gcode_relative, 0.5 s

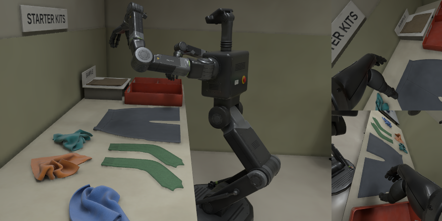R 398 -70 223, 0 0 -100, -17 99 0, 50, tips 15 14 125, 21 79 125, 4 80 125, -12 80 122, -28 82 109. L 486 342 445, 0 0 -100, -100 0 0, 96, tips 15 12 123, 21 -106 124, 4 -106 125, -13 -107 122, -28 -104 102. Base. Camera -725 1603 602, 55 -78 -29, -81 -59 4

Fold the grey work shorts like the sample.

T1 G91 G1 X0.3 Y0.1 Z-7.8 A0.0 B0.0 C0.0 S43.9
T1 M100 (thumb) 0.2 5.0 -0.8
T1 M100 (index) 0.0 -2.4 -0.3
T1 M100 (middle) 0.0 -1.8 -0.2
T1 M100 (ring) 0.0 -1.9 0.0
T1 M100 (little) 0.0 -1.9 0.0
T2 G91 G1 X16.9 Y-8.2 Z-14.1 A-0.1 B0.1 C-2.7 S77.1
T2 M100 (thumb) 0.1 -14.1 1.1
T2 M100 (index) -0.1 14.0 1.2
T2 M100 (middle) 0.0 14.6 0.0
T2 M100 (ring) 0.1 15.1 0.1
T2 M100 (little) 0.5 10.9 5.1
